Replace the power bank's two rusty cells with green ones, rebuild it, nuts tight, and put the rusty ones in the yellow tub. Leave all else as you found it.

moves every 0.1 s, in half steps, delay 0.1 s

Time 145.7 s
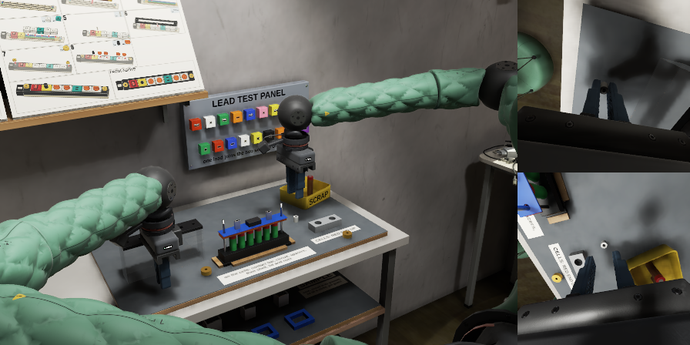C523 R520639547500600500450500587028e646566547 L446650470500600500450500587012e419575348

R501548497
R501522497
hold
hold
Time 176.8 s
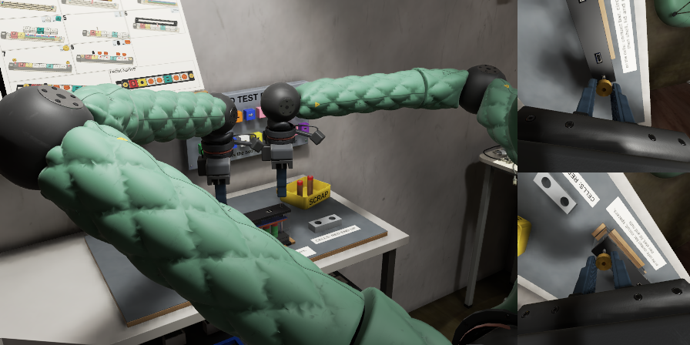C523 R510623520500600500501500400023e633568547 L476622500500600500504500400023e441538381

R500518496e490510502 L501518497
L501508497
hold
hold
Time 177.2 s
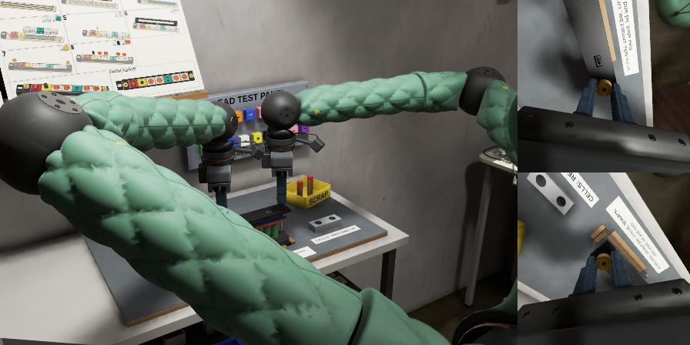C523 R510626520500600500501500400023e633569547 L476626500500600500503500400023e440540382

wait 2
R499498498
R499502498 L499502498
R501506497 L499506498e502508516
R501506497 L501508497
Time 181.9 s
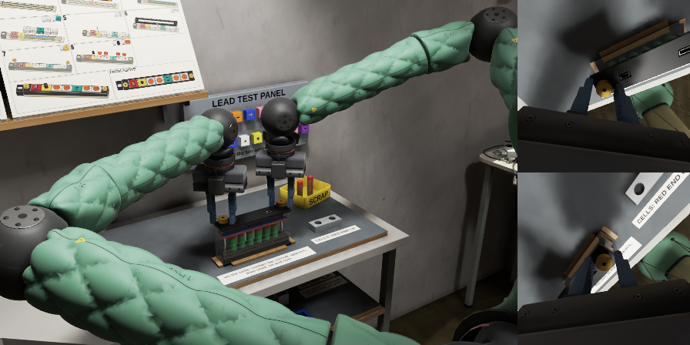C523 R510630520500600501598500483033e630534533 L476630500500600500599500485033e427576384

hold
hold
R502496499500458500500 L502498499500458500500e504498509
R502496499500414500500 L502498499500414500500
R502498499500394500500e495550526 L502496499501394502500e507488508
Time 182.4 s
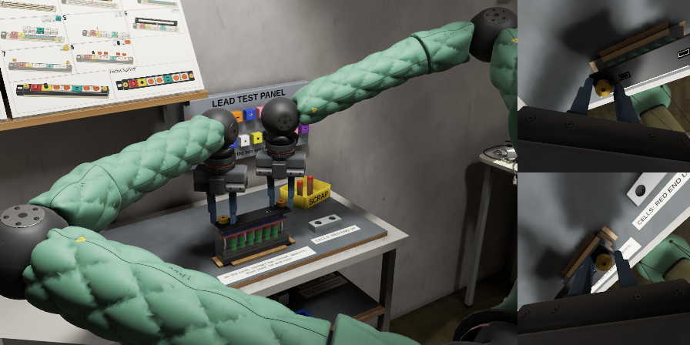C523 R510630520500600501600500494033e630535533 L477630500500600500600500497033e427575384

R501500497500392500500 L502498499501392502500
R501498497500394500500 L501496497500394500500e507484508
R501496497500392500500e495542519 L501496497500392500500
R501496497500392500500 L499494498500392500500
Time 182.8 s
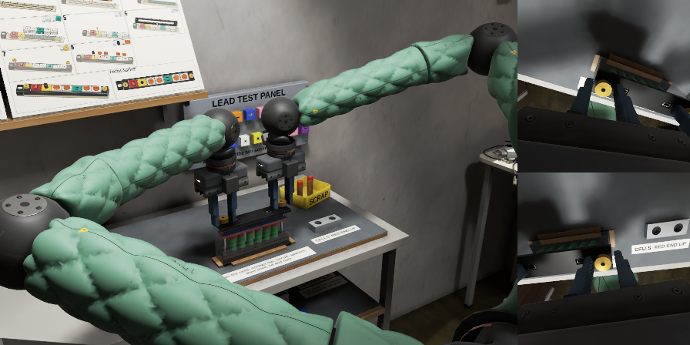C523 R510630520500600500576500565033e632544538 L477630500500600500574500567033e428571384

R501496497500394500500 L501498497500394500500e505492509
R501498497500394500500 L500498500500394500500
R499498498500392500500e491536514 L502496499500392500500e508484510
R501498497500392500500 L501498497500392500500
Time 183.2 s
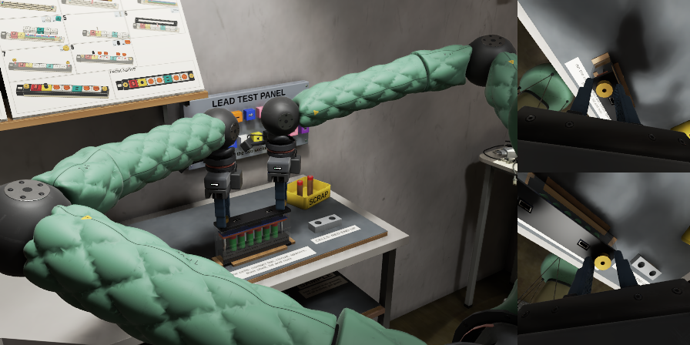C523 R510630520500600500507500600033e633551541 L476629500500600500504500600033e429566383

R501496497500394500500 L501496497500394500500e507484508
R501498497500394500500 L501496497500394500500
R501498497500394500500e489532511 L502496499500394500500e510482509
R501498497500394500500 L501498497500394500500
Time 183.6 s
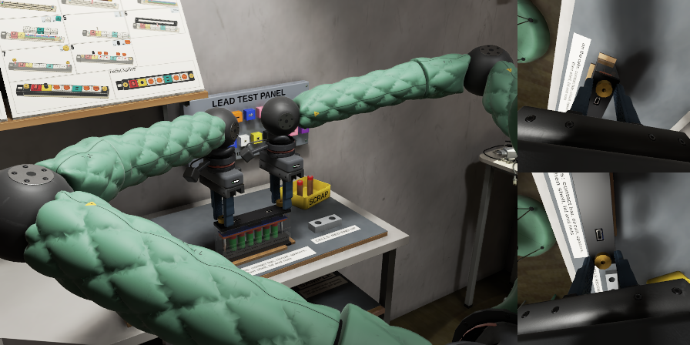C523 R510630520500600500434500575033e633557544 L477629500500600500432500573033e431561383

R499494498500394500500e490530508 L501496497501394502500e510482509
R501498497500392500500 L501498497500392500500e512480510
R501496497500394500500 L500496500502394499500
R501498497500392500500e490530508 L500496500500392500500e513480512
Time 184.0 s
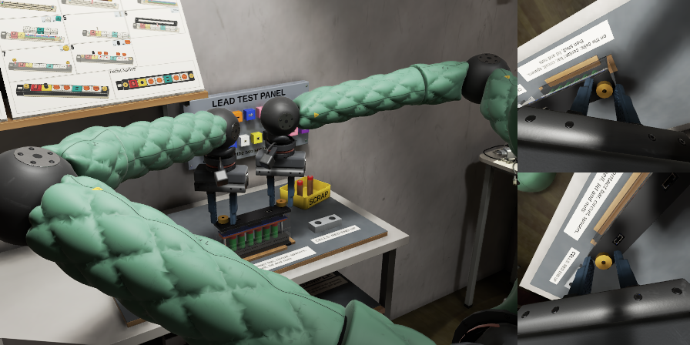C523 R510630520500600500400500506033e633562545 L477630500500600500400500504033e433555383

R499498498500394500500 L501496497500394500500
R501496497500396500500 L503496497500396500500e513478512
R501496497500402500500 L501498497500402500500
R501496497500436500500 L500496500500436500500
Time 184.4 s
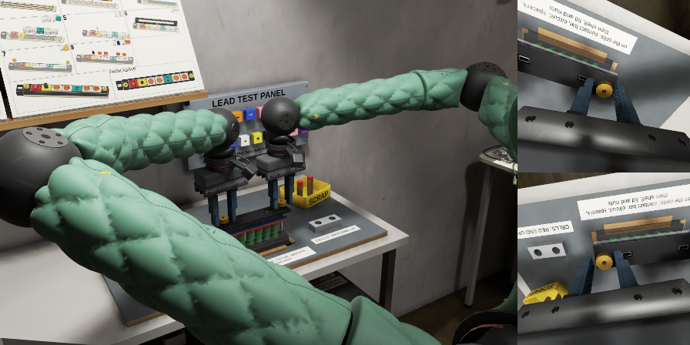C523 R510630520500600500425500434033e633567547 L477630500500600500426500432033e435549383

R499498498500476500500 L499498498500476500500
R499498498
R501498497500500500487 L500496496502500499486
hold
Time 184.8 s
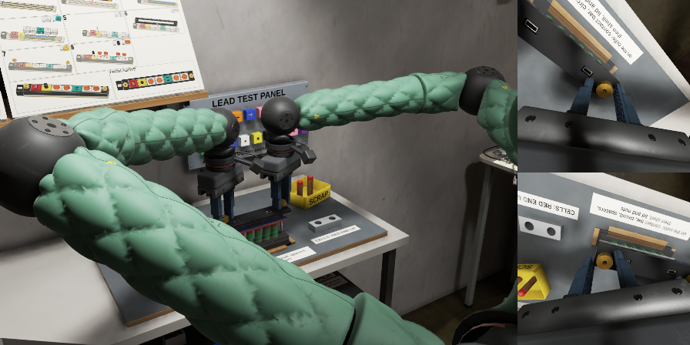C523 R510630520500600500447500415033e633569547 L477630501500600500449500414033e436547383

hold
R499496498
R500496500502508499500 L501498497500508500500e503506514
R499496498503544501495e490492497 L501498497500544500500e497518514
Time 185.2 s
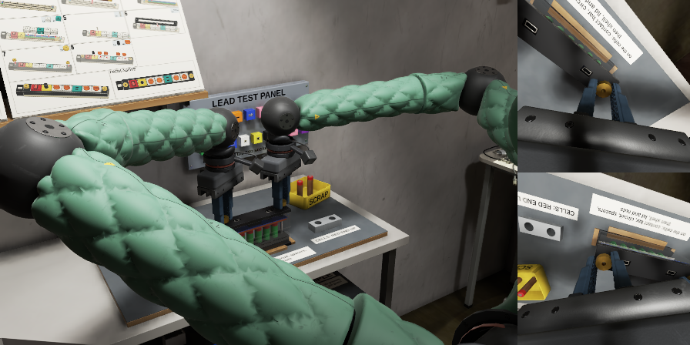C523 R510630520500600500447500415023e633569547 L477629500500600500449500414022e436547383

R501496497501584502500 L501498497501584502497
R501496497500606500500e492484495 L501498497500606500500e485544512
R502496499500608500500 L500498500500608500500
R502496499500606500500e489484494 L502498499500606500500e488540513
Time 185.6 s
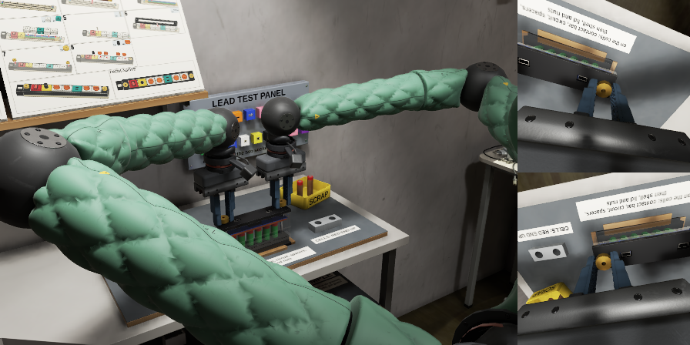C523 R510630520500600500412500453022e633566546 L477629500500600500413500451022e434551383

R502496499500608500500 L502498499500610500500
R502496499500608500500e489482494 L501498497500610500500e490536512
R502496499500610500500 L501498497500610500500
R502496499500610500500e488480492 L504498499500608500500e492534514
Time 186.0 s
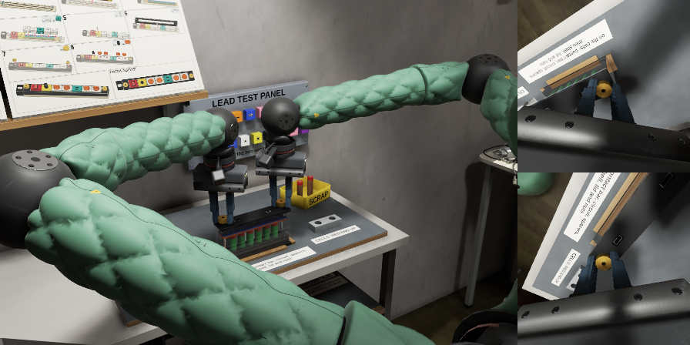C523 R510630520500600500408500539022e633559544 L476629500500600500407500537022e431559383

R502496499500608500500 L504498499500608500500
R502496499500608500500e486480491 L504498499500608500500e494534511
R501496497500610500500 L504498499500608500500
R501496497500608500500e485478489 L504498499500608500500e494530511
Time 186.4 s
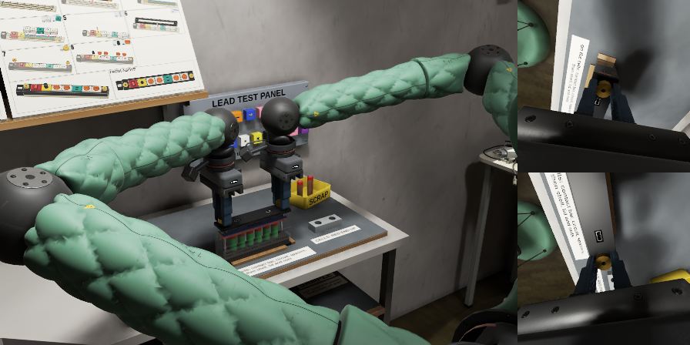C523 R510630520500600500454500589022e633555543 L476629500500600500452500588022e430563383

R501496497500606500500 L504498499500608500500
R501496497500608500500e483476489 L504498499500610500500e496530512
R501496497500608500500 L504498499500608500500
R501496497500608500500e482476488 L504498499500606500500e496528512
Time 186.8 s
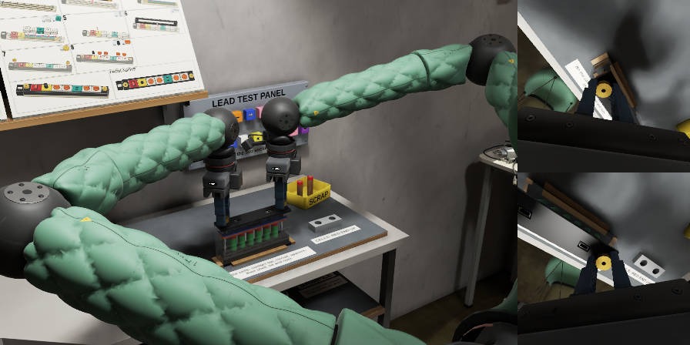C523 R510630520500600500532500595022e632548540 L476629501500600500530500595022e429568383

R501496497499610498500 L504498499500608500500
R501496497500610500500e481472484 L503498497500610500500e498528511
R501496497500608500500 L501498497499610498500
R501496497500606500500e478470481 L501498497499608498500e498526511
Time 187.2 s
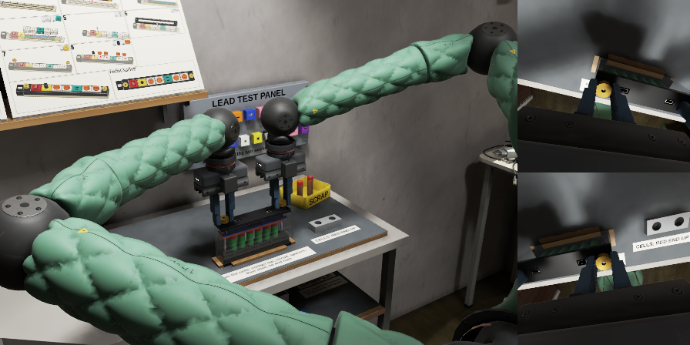C523 R510630520500600500590500543022e631541537 L476629501499600500589500545022e428572384

R501496497500602500511 L501498497500602500511
R501496497500564500500 L501498497500562500500
L501498497500526500500
hold
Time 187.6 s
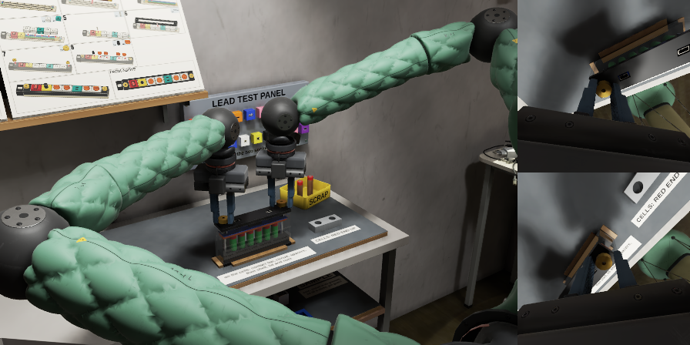C523 R510630520500600500598500478033e630534533 L477629500500600500598500481026e427576384

hold
hold
R502498499500456500500 L502498499500454500500e504498509
R502498499500412500500 L502498499500410500500
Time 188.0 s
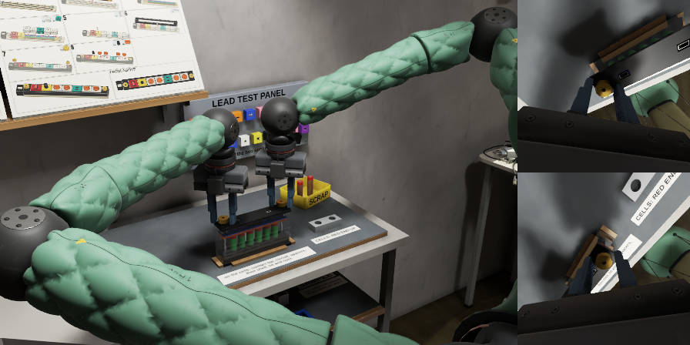C523 R510630520500600500598500480033e630534533 L477630500500600500598500483033e427576384

R502498499500394500500e494546524 L502496499500396500500e505488507
R502498499500392500500 L502496499500394500500
R501496497500394500500 L501494497500394500500e507484506
R501496497501394502500 L501498497500394500500
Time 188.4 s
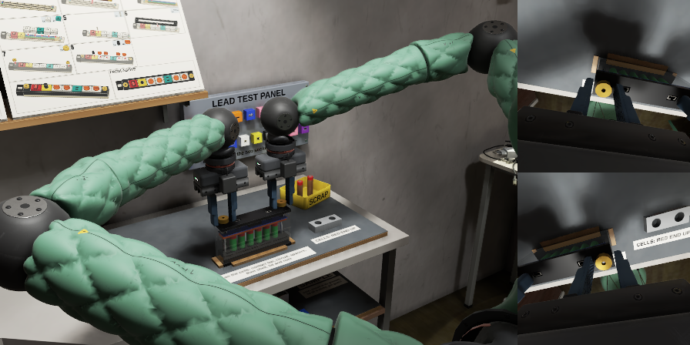C523 R510630520500600500584500555033e631542537 L477630501500600500583500556033e428572384

R501498497501392502500e492542518 L501496497500392500500e507486508
R501498497500394500500 L502496499500392500500
R501498497500394500500e489538515 L502496499501392502500e507486508
R500498500500392500500 L501498497501392502500
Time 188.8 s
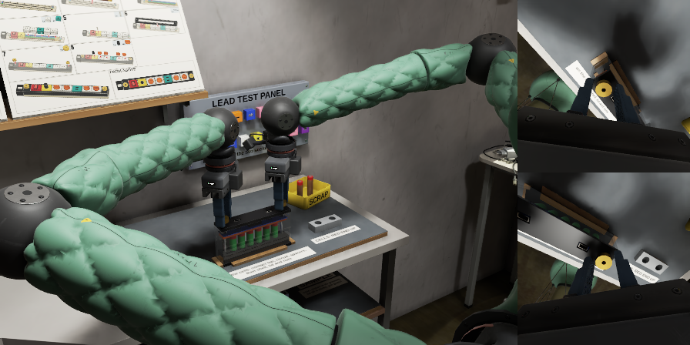C523 R510630520500600500519500598033e632549540 L477630501500600500517500599033e429568383

R502496499500394500500e491536514 L501496497500394500500e507484508
R501496497500390500500 L501498497500390500500
R501496497501392502500e490534512 L502496499502394499500e510484509
R501500497500392500500 L501498497502392499500
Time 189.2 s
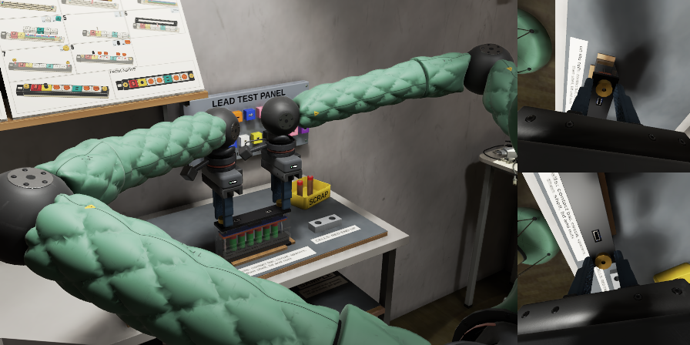C523 R510630520500600500444500583033e633555543 L477630501500600500442500581033e430563383

R501498497500392500500 L499496498500390500500e510482509
R499498498500392500500e488532509 L499496498500392500500
R502498499500392500500 L502496499500392500500
R501496497500392500500e490530508 L501496497500392500500e511482511
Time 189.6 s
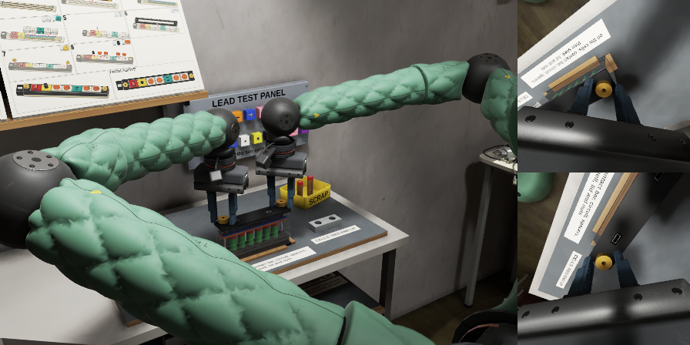C523 R510630520500600500402500517033e633561545 L477630501500600500401500515033e432557383

R501496497500392500500 L501498497500392500500
R501496497500392500500e490528506 L501496497500392500500e513476512
R501498497500394500500 L501498497502394499500
R499498498500400500500 L502496499502400499500e515478511
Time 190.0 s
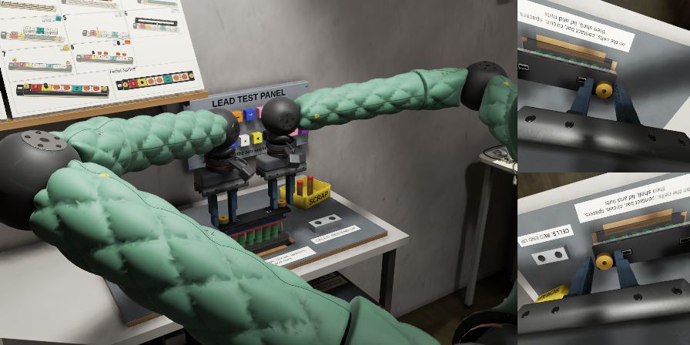C523 R510630520500600500418500442033e633566546 L477630501500600500420500440033e435551383

R499498498500434500500 L499498498500434500500
L499496498
hold
R501498497502500499487 L501498497500500500487
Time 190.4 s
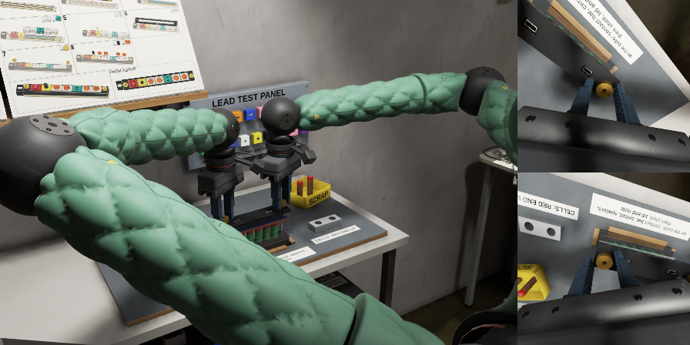C523 R510630520500600500447500415033e633569547 L477629501500600500449500414033e437547383

hold
hold
hold
R502496499501508502500 L501496497500508500500
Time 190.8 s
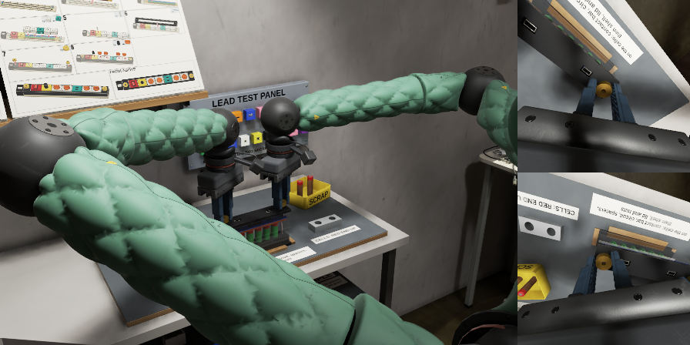C523 R510630520501600500447501415023e633569547 L477630501500600500449500414023e437547383

R502496499501544502500e493494498 L501496497500546500495
R502496499500584500495 L501496497500584500500
R502496499500606500500e490484495 L501496497500604500500e485542510
R500496500500608500500 L501498497500606500500
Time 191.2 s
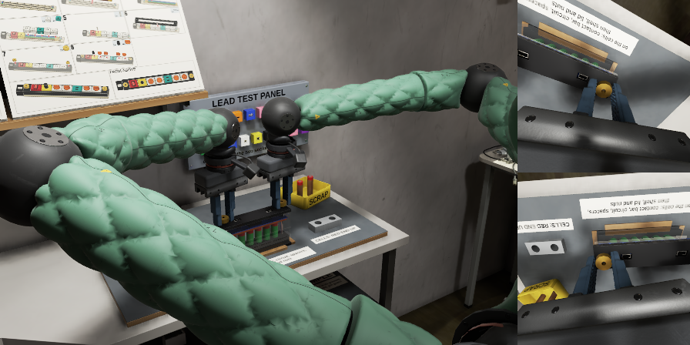C523 R510630520500600500418500443023e633567547 L477630501500600500419499442023e435550383

R502496499500610500500e489484494 L501496497500610500500e489540511
R502496499500608500500 L502498499500608500500e491536510
R502496499500608500500 L502496499500608500500
R502496499500610500500e489482494 L502496499500608500500e492536512
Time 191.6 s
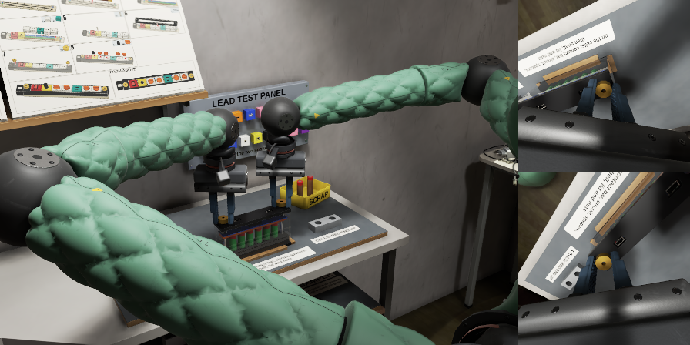C523 R510630520500600500402500520023e633562545 L477630500500600500402500518023e432556383

R502496499500610500500 L502498499500608500500
R502496499500610500500e486480492 L504498499500608500500e492534512
R502496499500606500500 L504498499500606500500
R502496499500608500500e486478491 L504496499500608500500e494530513
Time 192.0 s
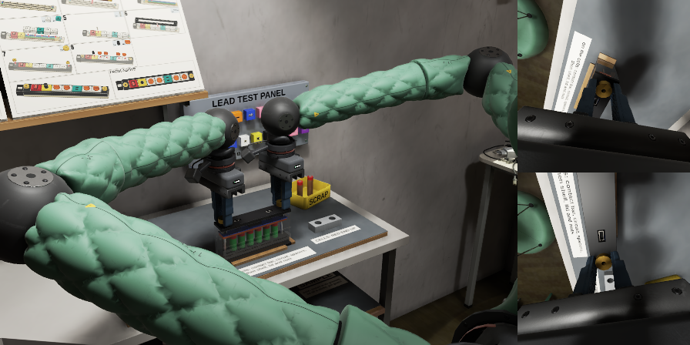C523 R510630520500600500446500584023e633557543 L476630501500600500443500582023e430562383

R502496499502610499500 L502498499500610500500
R502496499502610499500e482476488 L504496499500610500500e496530512
R502496499500606500500 L504498499499606498500
R502496499500606500500e482476488 L504496499500608500500e496528512
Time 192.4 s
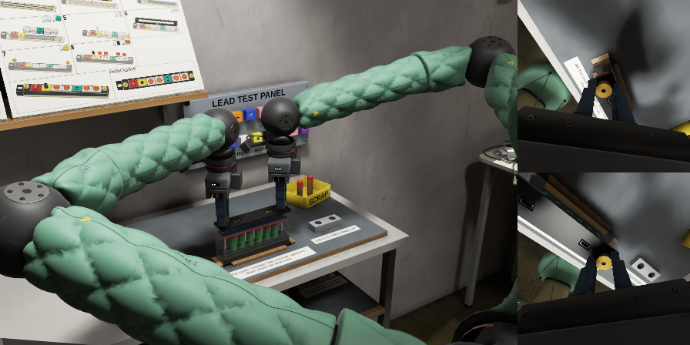C523 R510630520500600500523500597023e633551541 L476630501500600500520500598023e429567383

R502496499500608500500 L504496499500608500500
R502496499500608500500e482472486 L503496497500606500500e498526511
R502496499500610500500 L503496497500610500500
R502496499500606500500 L503496497500608500500e498526511
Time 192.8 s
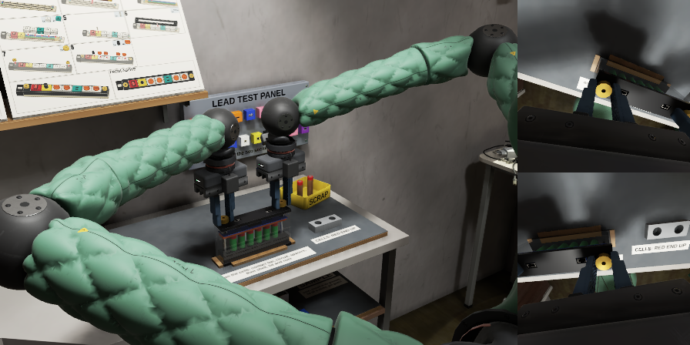C523 R510630520500600500585500552023e632544538 L477630501500600500584500555023e428572384

R502496499500608500500 L501498497500608500500
R502496499499602498510e475470480 L501498497498602501510e501522513
R502496499501566497500 L501498497498566501500
R502496499502524499500 L501496497500524500500
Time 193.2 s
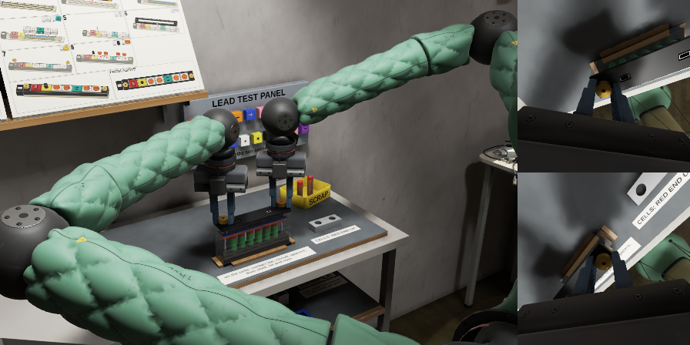C523 R510630520500600500598500480033e630536534 L477630501500600500598500483027e427576384

L502496499
hold
hold
hold
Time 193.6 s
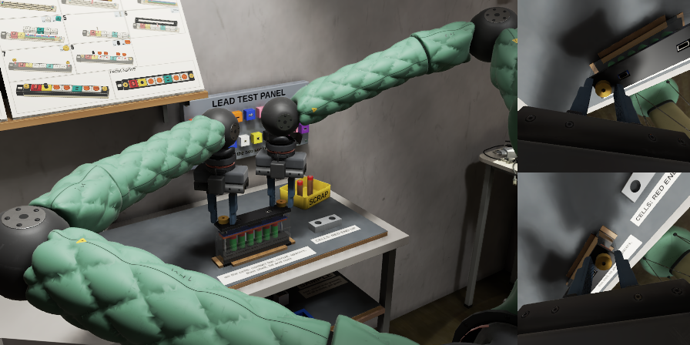C523 R510630520500600500597500476033e630534533 L477630501500600500598500479033e427576384

R501496497500456500500 L501498497500456500500e504500509
R501496497500410500500 L501498497500410500500
R502498499500392500500 L502496499500392500500e505490509
R502500499500392500500 L502496499500392500500
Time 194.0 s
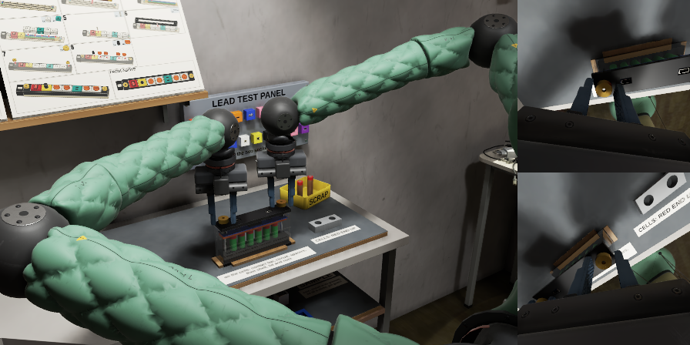C523 R510630520500600500596500527033e631540536 L477630501500600500596500529033e427574384

R501498497500392500500e493544522 L502496499500392500500e505486507
R501498497500392500500 L501498497500392500500
R499496498500392500500e492540518 L501496497500392500500e507486508
R501498497500390500500 L501498497500390500500
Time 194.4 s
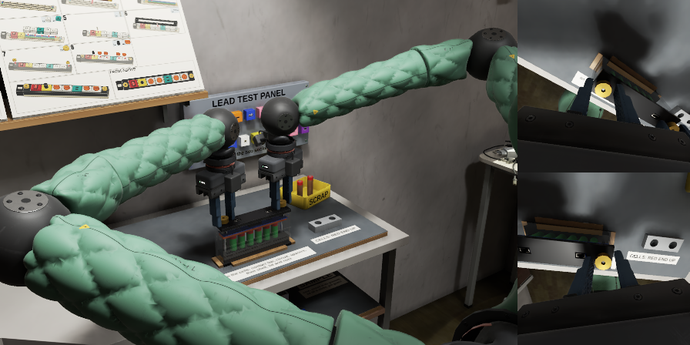C523 R510630520500600500548500587033e632548540 L477630501500600500546500589033e428570384

R501496497500390500500e493540516 L502496499500390500500e507484508
R501498497500392500500 L501498497500392500500
R499496498500392500500e492536514 L501494497501390502500e507484508
R502498499500392500500 L501498497500392500500e508484510
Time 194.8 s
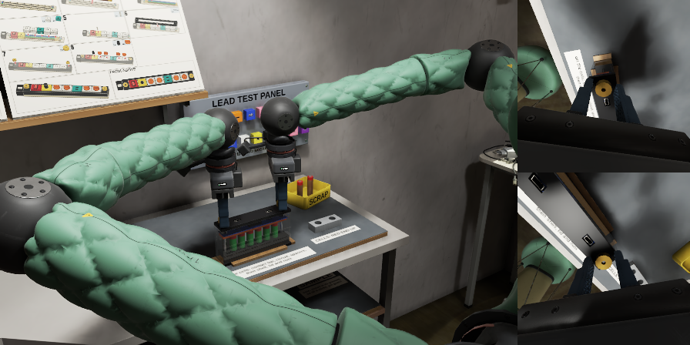C523 R510630520501600500481500598033e633553542 L477630501500600500478500598033e429566383

R501496497500390500500 L502496499500390500500
R501498497500392500500e492536512 L499496498500392500500e508484510
R499498498500394500500 L499496498500394500500
R501498497500390500500e491532510 L501496497500392500500e512480508
